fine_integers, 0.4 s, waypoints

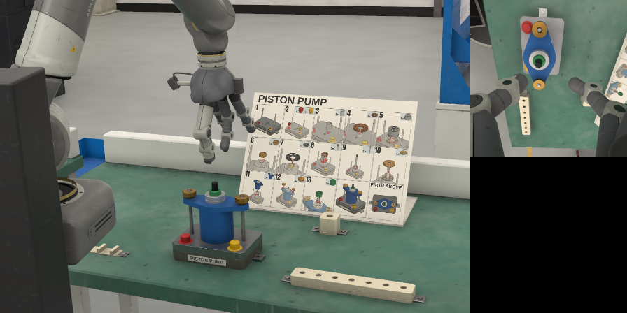R 460 -202 243, 0 -1 -100, 99 -14 0, 58, tips 0 -42 176, 30 122 159, 0 39 178, -30 122 160. Base. Camera -1073 -659 745, 92 25 -31, 25 -97 -4
46002,-20183,24290,23709,20494,-24,5773,0,-4196,17552,3034,12223,15922,0,3908,17759,-3034,12191,15952,0,0,0

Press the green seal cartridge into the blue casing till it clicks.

46966,-20275,26913,23735,20517,-45,5942,0,-4338,17534,3034,12373,15747,0,3948,17724,-3034,12529,15699,-3,0,-2
